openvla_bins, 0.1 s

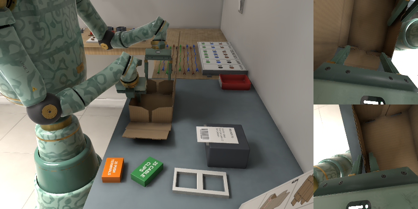R -87 -22 1005, 8 53 85, 99 3 -12, 20. L 5 -120 1075, -3 98 18, -99 -5 10, 89. Base. Camera 518, -2 -87 -50

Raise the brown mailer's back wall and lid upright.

127 120 116 128 128 128 68 128 128 128 128 128 128 208 128 128 128
